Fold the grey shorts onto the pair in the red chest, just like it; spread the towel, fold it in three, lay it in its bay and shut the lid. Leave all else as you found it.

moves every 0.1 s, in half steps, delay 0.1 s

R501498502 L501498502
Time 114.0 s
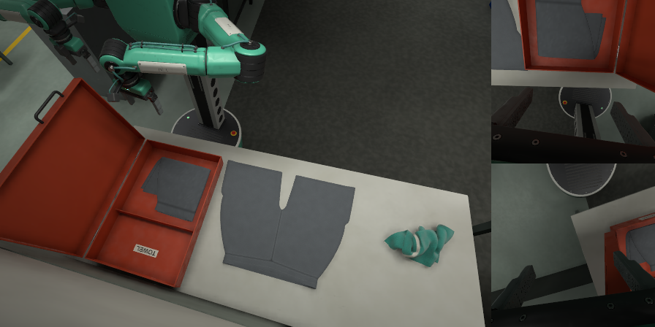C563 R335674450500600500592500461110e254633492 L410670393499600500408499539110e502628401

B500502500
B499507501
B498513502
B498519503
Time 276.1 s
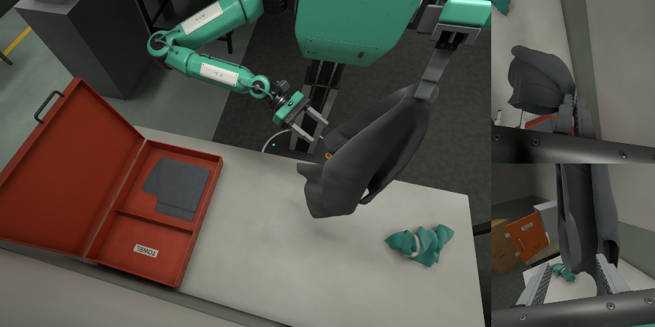C563 R554653349575520436435500424064e433645429 L574578321488587452447453429004e668562353

R530506484500498500496
R523504489
R517504493500500500500
R507502497
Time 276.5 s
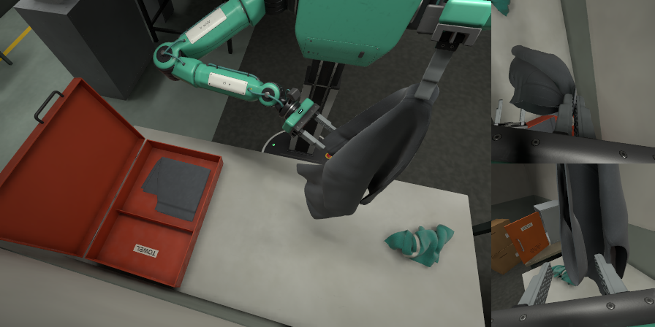C563 R560654346575520437436500423060e437647424 L574578321488587452447453429004e668562353

hold
hold
hold
R503498503
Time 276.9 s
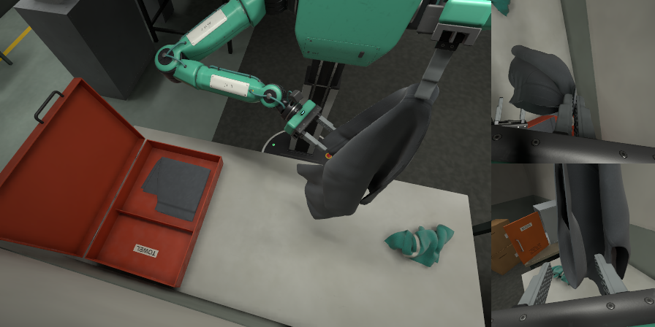C563 R561655345575520437436500423060e437648423 L574578321488587452447453429004e668562353

hold
hold
R501498504500500500470
hold
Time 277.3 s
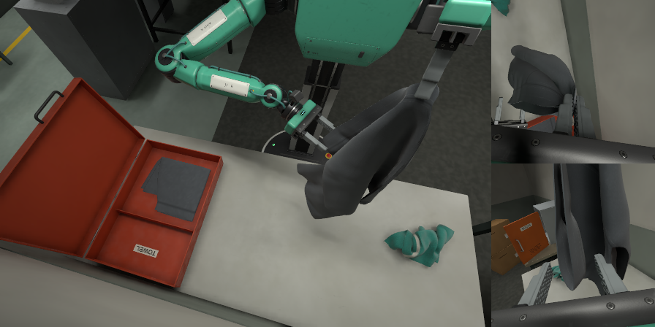C563 R561655345575520437436500423060e437648422 L574578321488587452447453429004e668562353

hold
hold
R501498502500500500490
R501498502500500500490
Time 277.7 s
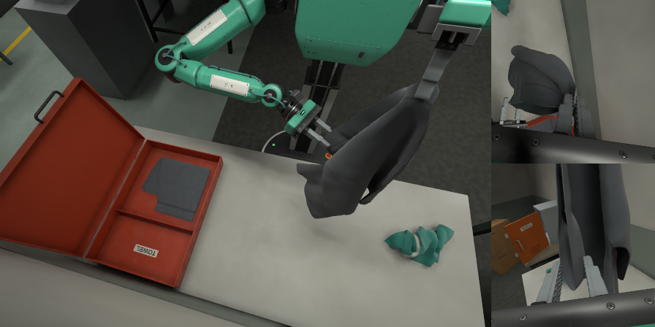C563 R561655345575520437436500423020e437648423 L574578321488587452447453429004e668562353

R503498503500500500490
R503500503500500500490
R501500504500500500492
R501498504500500500495
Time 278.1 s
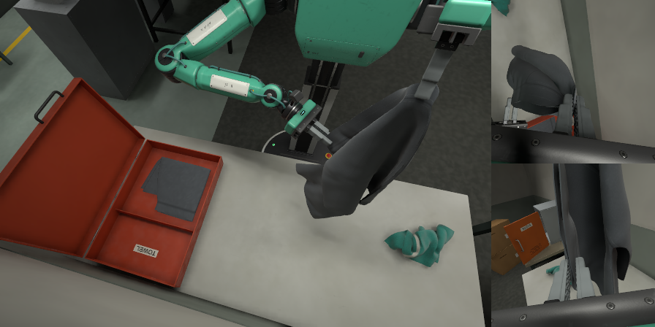C563 R561655345575520437436501423009e437648422 L574578321488587452447453429004e668562353

hold
hold
hold
hold
R501498502499500503490
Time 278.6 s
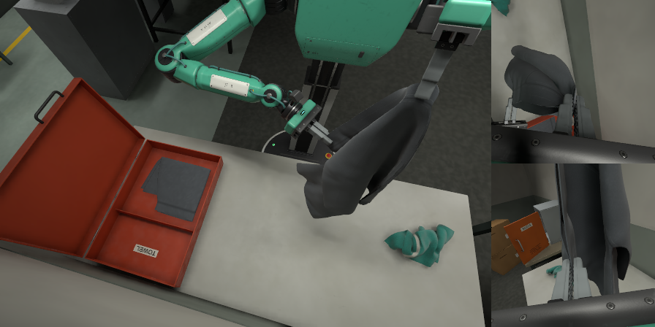C563 R561655345575520437436501423003e437648423 L574578321488587452447453429004e668562353

hold
R501500504500500500500
hold
hold
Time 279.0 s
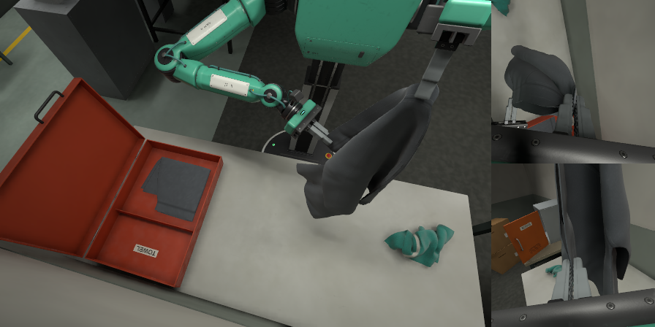C563 R561655345575521437436500423003e437647422 L574578321488587452447453429004e668562353

hold
R503498501
hold
hold
R501498504
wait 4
R497498503500498500500 L504498505
R493498505500496500500
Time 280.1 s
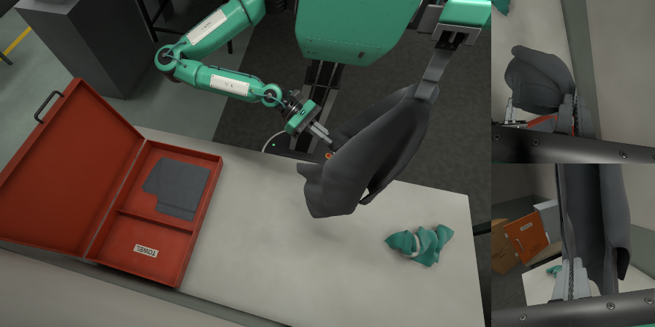C563 R561655345575521437436500423003e437647423 L574578321488587452447453429004e668562353

R488500507499492498500 L507500506502500499500
R481500507499490498500 L507504506504500499500
R477500507500488500500 L509506507504502499500
R475500508500484500500 L511508506504502499500
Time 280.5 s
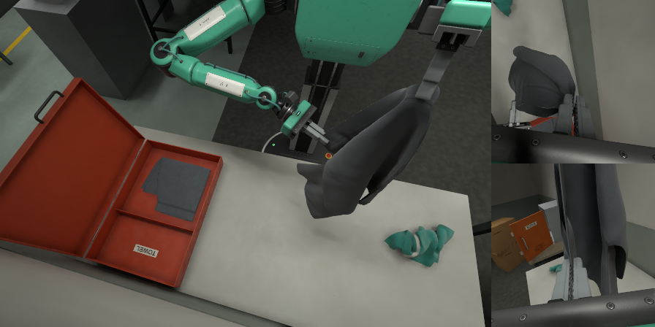C563 R558655346578520441440501420003e434642425 L575579321488587453446455429004e669562353

R474498510499484498500 L512510508506500500500
R474498510499484498500 L514510508506500500500
R475498512497484499500 L512510508504502499500
R474498510497484499500 L512512508504502499500
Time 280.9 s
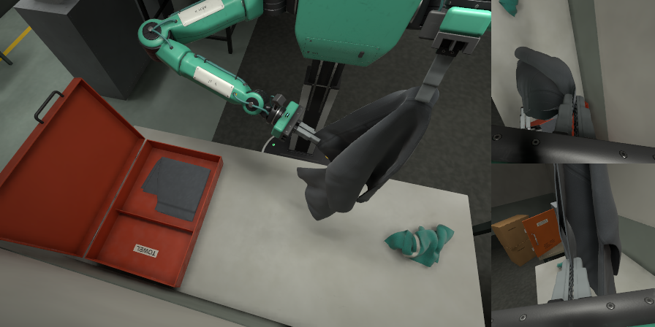C563 R552655347585518450450501414003e430625426 L577582322489589456445458428004e671564353

R478500511499484498500e502428489 L513514510506500498500e503508497
R478500511499484498500e508438486 L514514509506500498500
R478498511499484498500e505448492 L514514508504502499500
R478498511500484500500e506462493 L514514508504502499500
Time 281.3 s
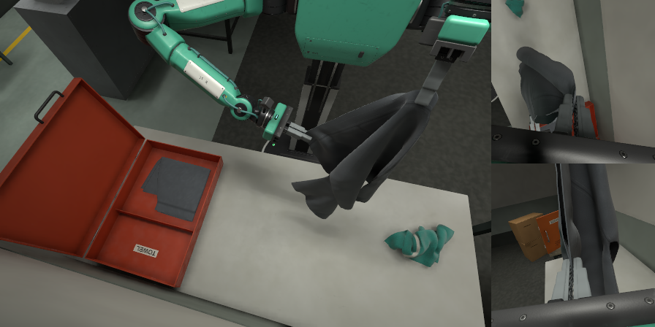C563 R546655349590516460460500408003e430611426 L579586324490591460444461427004e673566352

R481498512500484500500e506472493 L514514509506500498500
R481500512500484500500e504474494 L514514509506500498500
R481500512501488504500 L514514509
R480500510503492512500 L514516509
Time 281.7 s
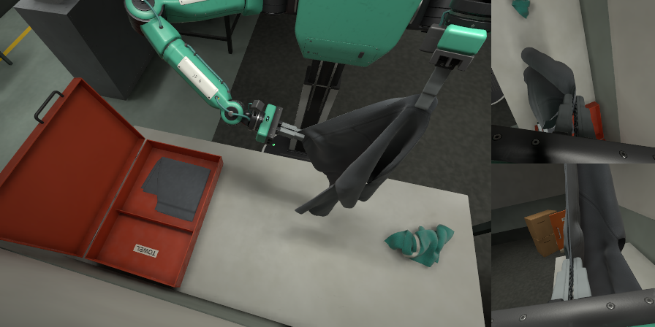C563 R541655351595516471471500404003e430604426 L581589325491592463442465426004e675568352

R480500510505496517500e504464505 L516518509
R482498509506498521500e502464510 L516518509
R482496509504500522500e506460509 L516518509
R480494510504500522500e506456510 L518520508
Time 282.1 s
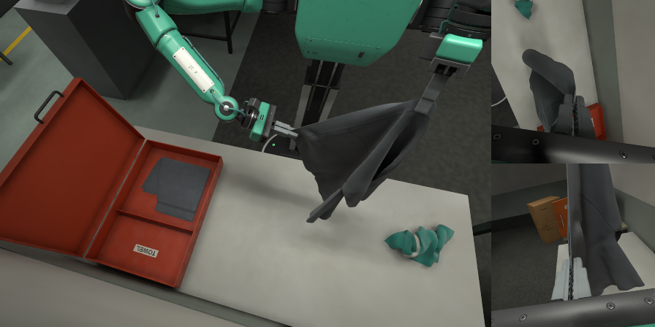C563 R536655352593527476475500403003e431596428 L584594326491593463442465426004e678570352

R480492510506500521500e508454510 L518522508502502499500
R482492509507500523500e511452506 L518524508
R482490509507498523500e513450506 L519524510
R482488509506498521500e517450504 L519524510
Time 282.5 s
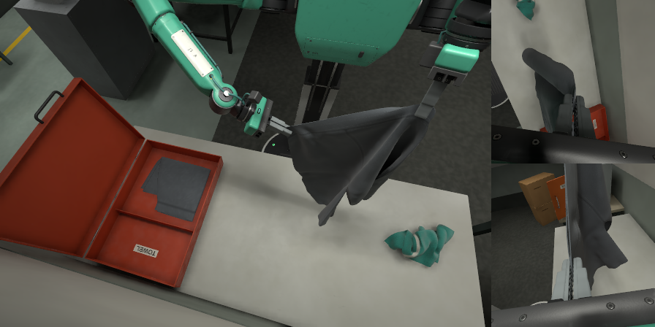C563 R531653354586546477474500403003e433583432 L588600327491593464442465426004e683574352

R485488510504500522500e519452503 L517526511
R485488510505500524500e520454501 L515526511
R484488508507498523500e519456499 L514526509
R486490508506500521500e521458498 L514528509
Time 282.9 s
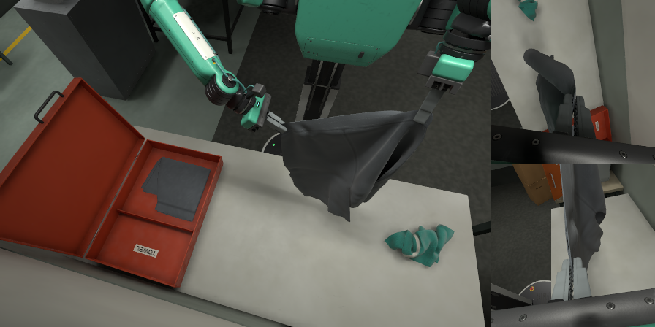C563 R528651356578558479474500403003e435575433 L591606329491593464442465426004e686577352

R488490507504500522500e522458500 L513528510
R486492508501500525500e522462500 L511528513
R488492509500500528500e521466498 L510530513502500499500
R488492509499500530500e523466498 L510530513504500499500
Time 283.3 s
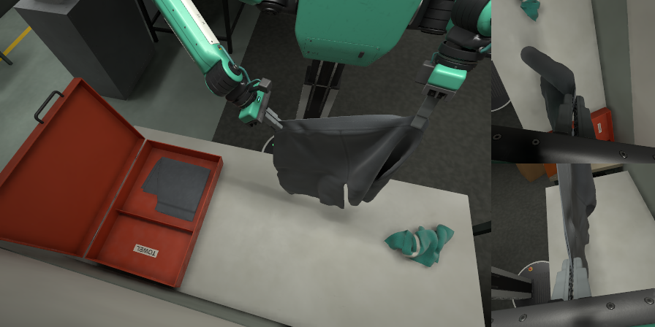C563 R524650357567572481474498403003e440566435 L593613330491593464442465426004e689580353

R488492507499500530500e524466495 L510532513506502498500
R488490507498500529500e525466497 L510532513
R488490507496500529500e528464495 L510534513504500500500
R486492508497500531500e530462495 L510534513506500498500
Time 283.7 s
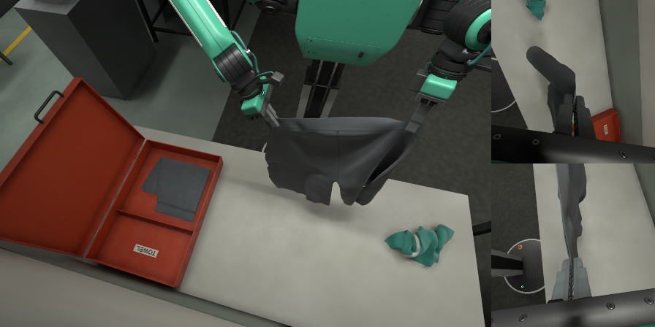C563 R521648358547586480475491404003e446556435 L595621333491594467441469426004e692584352

R488490507497500531500e534462493 L510534513506502498500
R488490507496500529500e536462492 L508536514504502499500
R488490509496500529500e536466492 L508536514504502499500
R488490509497502531500e534470489 L508536514
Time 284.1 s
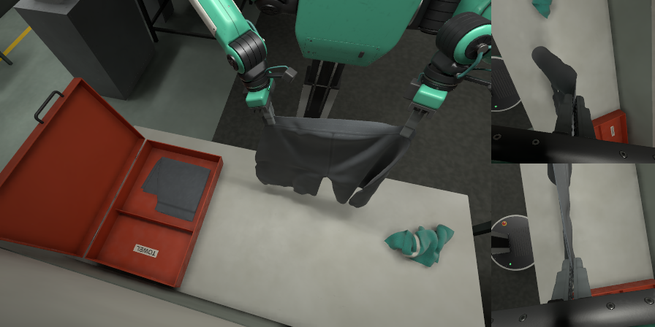C563 R518646359526594478478483404003e454548435 L596630335492595471440472425004e693588352

R488490509497502531500e534474487 L507538517504500499500
R490488508498500529500e531478486 L507538517506500498500
R492490507499500526500e521488483 L505534513
R493492505498500522500e514496482 L504526511502502499500
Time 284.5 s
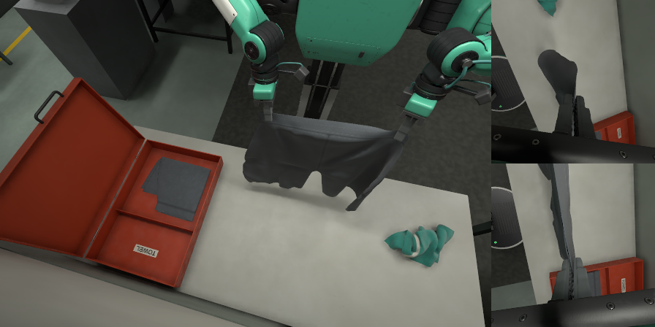C563 R516644360505597476481477404003e460543433 L598639338493596474439475425004e694592351

R493494505498500518500e507500484 L504520509
R494494507498500511500e504502488 L503514507501500497500
R496496506500500506500e503500492 L502506506
Re504500494
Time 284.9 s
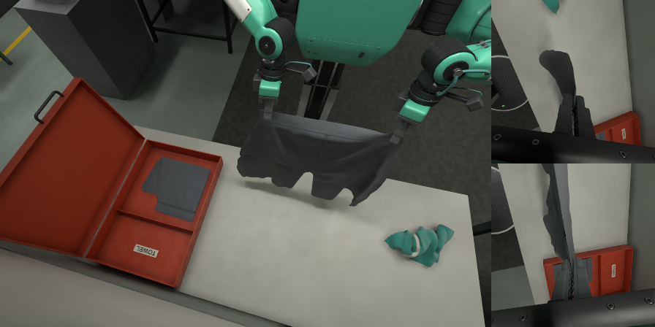C563 R515643360495597475484474405003e461543431 L598643339493597475438476425004e695593351

hold
hold
hold
hold
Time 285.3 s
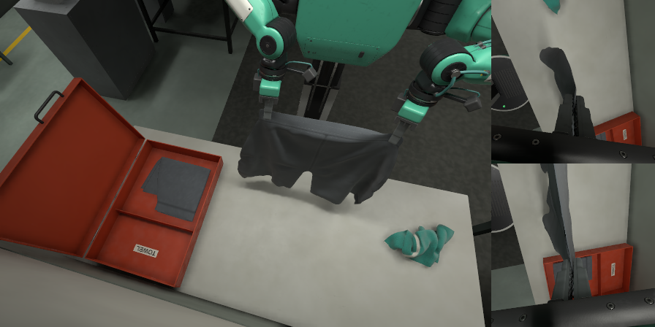C563 R515643361494597475484474405003e461543431 L598644339493597475438476425004e695594351

hold
hold
hold
hold
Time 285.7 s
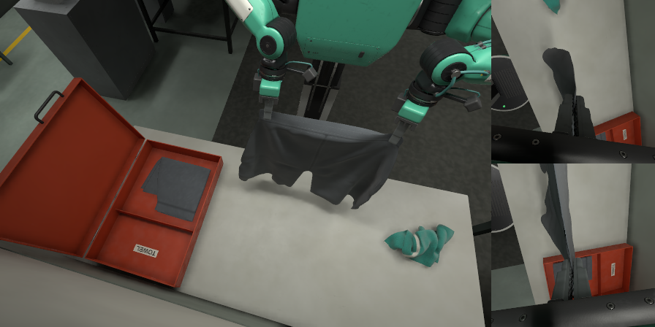C563 R515643361494597475484474405003e461543431 L598644339493597475438476425004e695593351

hold
hold
hold
hold
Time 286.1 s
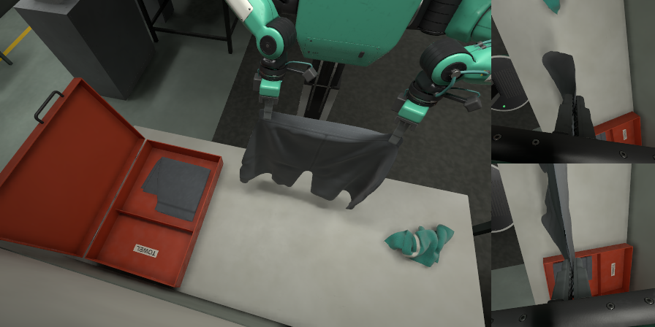C563 R515643361494597475484474405003e461543431 L598644339493597475438476425004e695593351

hold
hold
hold
hold
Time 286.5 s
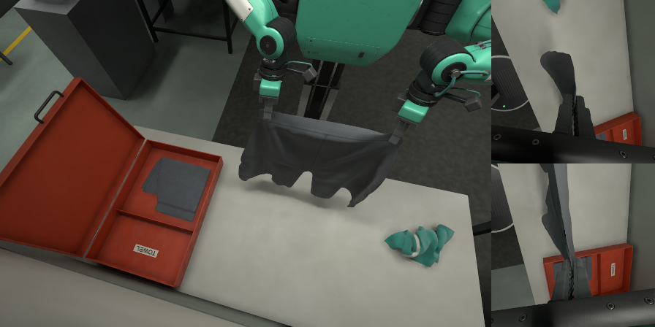C563 R515643361494597475484474405003e461543431 L598644339493597475438476425004e695593351

hold
hold
hold
hold
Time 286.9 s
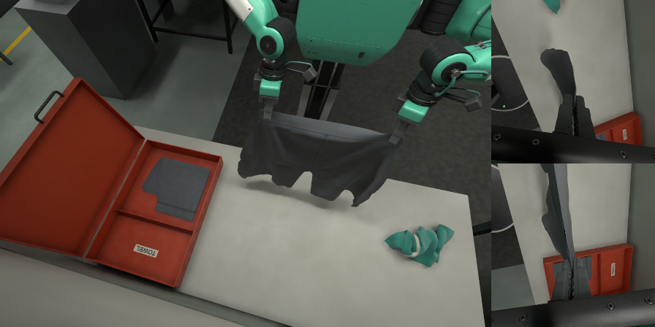C563 R515643361494597475484474405003e461543431 L598644339493597475438476425004e695593351

hold
hold
hold
hold
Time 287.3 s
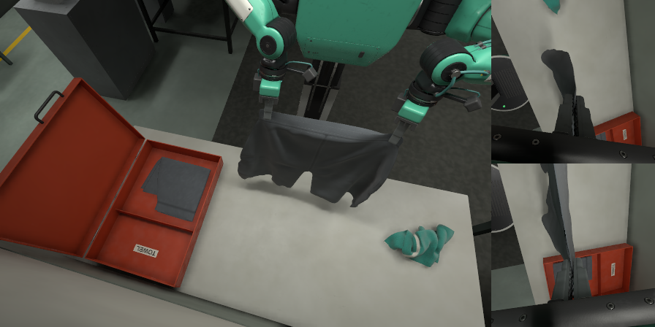C563 R515643361494597475484474405003e461543431 L598644339493597475438476425004e695593351

hold
hold
hold
hold
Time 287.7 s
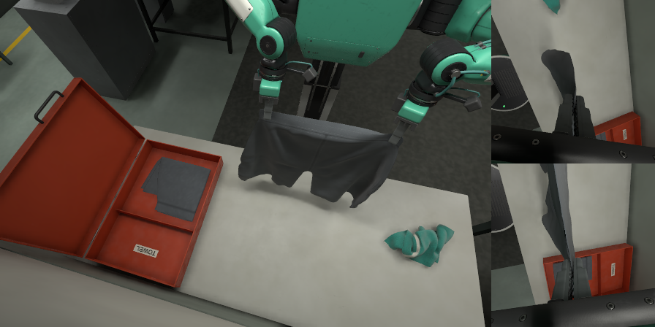C563 R515643361494597475484474405003e461543431 L598644339493597475438476425004e695593351

hold
hold
hold
hold
hold
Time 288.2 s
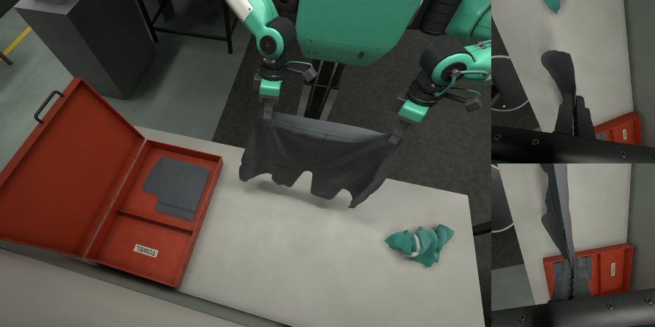C563 R515643361494597475484474405003e461543431 L598644339493597475438476425004e695593351

hold
hold
hold
hold
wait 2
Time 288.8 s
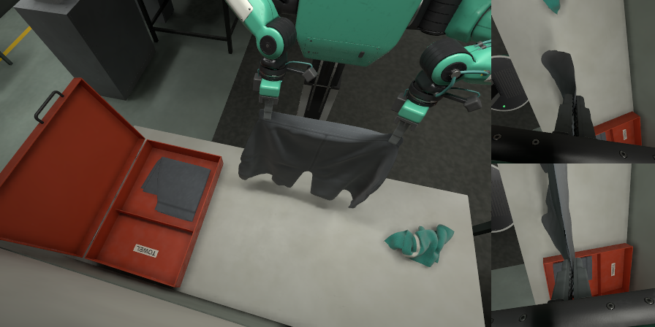C563 R515643361494597475484474405003e461543431 L598644339493597475438476425004e695593351

hold
hold
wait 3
R499498509e492508497 L503496507
R501498514e487512499 L506496515
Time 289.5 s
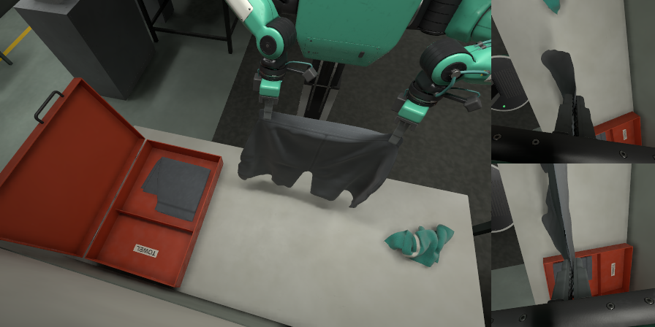C563 R515643361494597475484474405003e460543431 L598644339493597475438476425004e695593351

R502498523e484512502 L508496520499502498500
R503498531e483514505 L510496526
R505498539e477518507 L513496534499502498500
R508498542e472526506 L515496539499504498500
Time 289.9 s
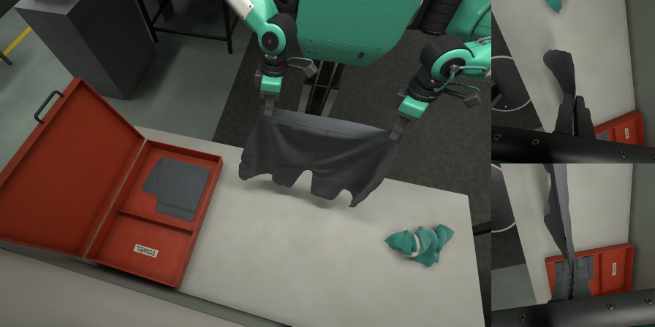C563 R516643365494597475484474405003e456546433 L599644344493597475437476426004e696593352

R507500545e470528505 L516496541
R507500545501500502500e471530503 L516496541500502496500
R506498543e473530502 L516496541500504496500
R504500543e475530501 L515496539
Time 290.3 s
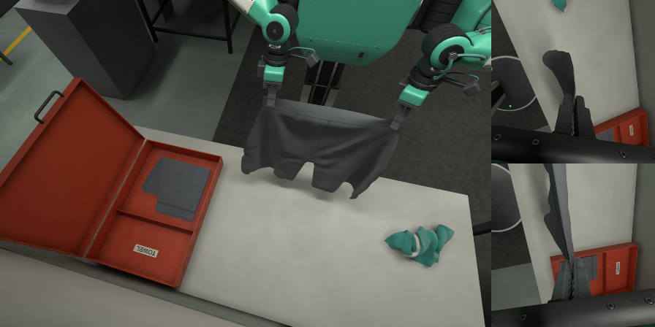C563 R518643373494597475484474405003e451551434 L601643351493597475436476427004e697592353

R505500539e479524502 L516496535499502498500
R502500533e486518501 L516496530499502496500
R502498527e489516500 L513498523500502496500
R499498520e492514497 L510498515
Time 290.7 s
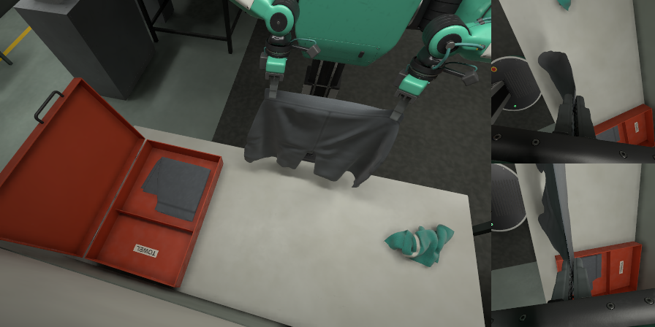C563 R520643381494597475484474405003e446557435 L604643359492597475434476429004e699591354

R498500511e496508495
Re499504496
L507498502
hold
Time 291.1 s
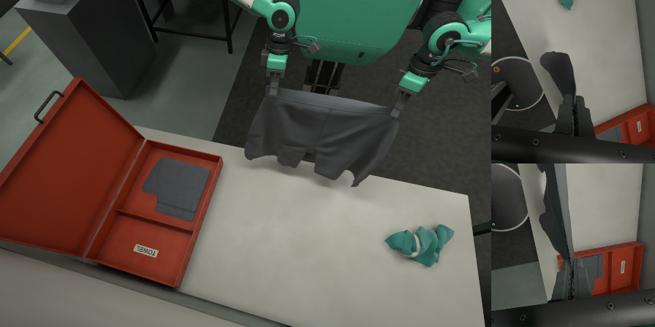C563 R520643382494597475484474405003e445558435 L604643360493597476433477429004e699591355

hold
B497500500
B487500500
B472501500
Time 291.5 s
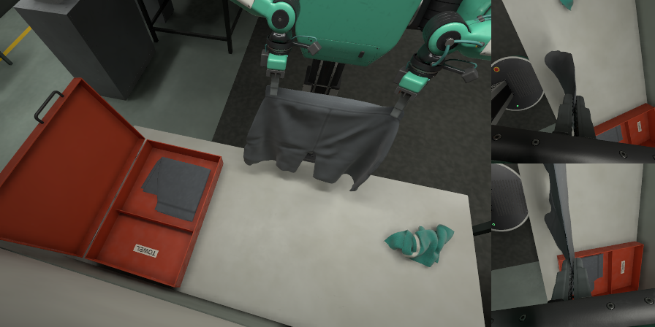C563 R520643383494597475484474405003e446558437 L604643361493597476433477429004e699591357

B459501499
B450501499
B444500499
B444500499
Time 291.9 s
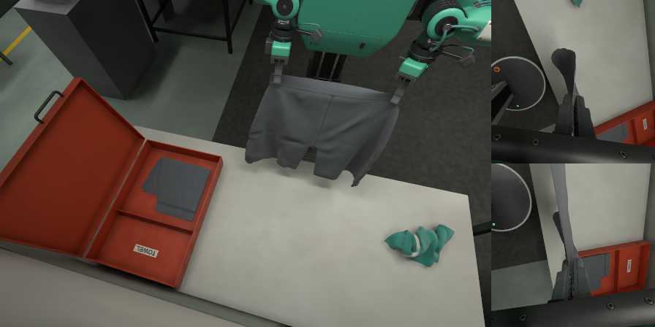C563 R524643398494597475484474405003e450557452 L608643376493597476433477429004e703591371

B450500499
B459501500
B472501500
B487500500
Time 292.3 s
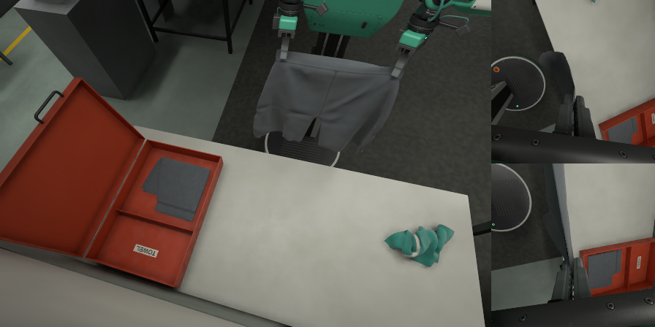C563 R530643423494597474484474405003e456558475 L614643401492597475433477429004e709591394

hold
hold
hold
hold
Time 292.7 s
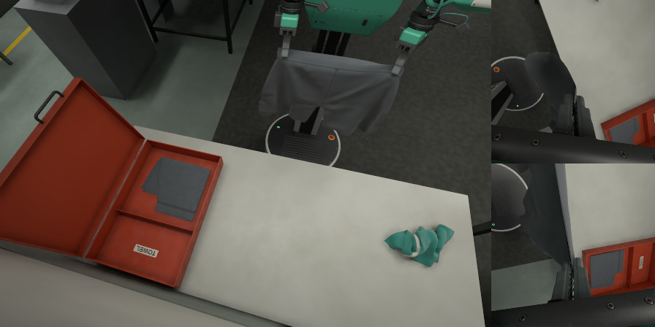C563 R530644422494597475484475405003e456558476 L614644400493597476433477429004e709591395

hold
hold
hold
hold
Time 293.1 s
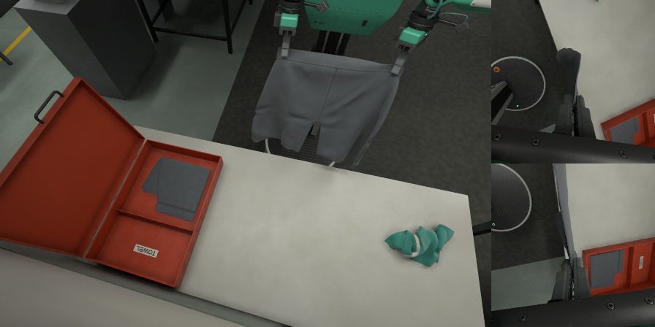C563 R531643424494597475484474405003e456558476 L615643402492597475433477429004e709591395

R500500500500500500500 L500498500500500500500
R501500502 L501498502
R498504505e500508500 L503504503e500506500
R498514507e500516500 L504512505e500516500
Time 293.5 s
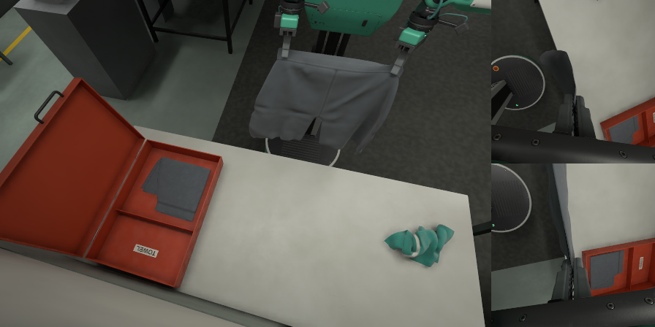C563 R531644423495597474484474405003e456558476 L614643401492597476433477429004e709592395

R498522507e500526500 L504520505e499526498
R499530503e499534498 L503530501e499534498
R499540503e501542497 L502540499e499540498
R497548503e500546496 L503546501e499546498
